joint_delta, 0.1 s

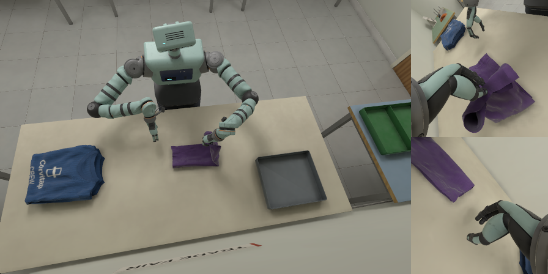R joints 63 63 -48 142 85 -120 122, 437 -161 77, 0 0 -100, 100 0 0, 34, tips 13 16 105, 18 63 105, 4 63 105. L joints 86 52 -47 85 135 -107 -4, 557 134 166, -1 18 -98, 0 98 18, 0, tips 14 -36 104, 20 -47 105, 3 -48 105. Torso joints 166. Base. Camera 955 -18 1202, -39 12 -92, 15 99 6

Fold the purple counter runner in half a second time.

R500500500500500500500501t499501500i500500500m500500500 L522467470499470499532500t501482492i497514494m501505498 B500500500
